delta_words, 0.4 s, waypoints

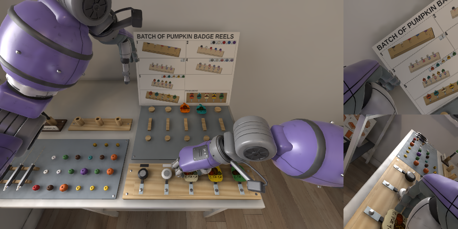R 57 441 141, 1 100 5, -100 1 3, 39, tips 15 19 124, 23 73 125, 7 73 126, -10 41 61. L -126 240 386, 0 100 -1, 0 -1 -100, 96, tips 15 12 123, 21 -106 124, 4 -106 125, -13 -107 122. Base. Head 0 50. Camera 476, 0 77 64, 100 0 0

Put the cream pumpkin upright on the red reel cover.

R near 1 tipaway 0 open 1t500499500i500501500m500501500r500500500 L right 0 E500500
